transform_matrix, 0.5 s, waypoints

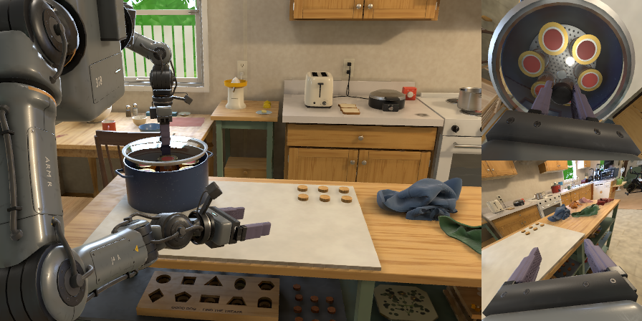R 376 -2 203, 79 58 -21, 59 -80 0, 84. L 97 553 227, -1 0 -100, 23 -97 0, 37. Base. Camera 342 -867 665, 1 94 -34, 100 -1 0
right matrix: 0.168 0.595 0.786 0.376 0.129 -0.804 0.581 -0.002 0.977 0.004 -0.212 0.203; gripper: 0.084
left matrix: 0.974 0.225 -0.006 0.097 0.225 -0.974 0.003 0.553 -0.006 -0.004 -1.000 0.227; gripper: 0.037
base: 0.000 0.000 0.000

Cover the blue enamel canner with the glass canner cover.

left matrix: 0.974 0.226 -0.007 0.098 0.226 -0.974 0.003 0.554 -0.006 -0.005 -1.000 0.200; gripper: 0.027
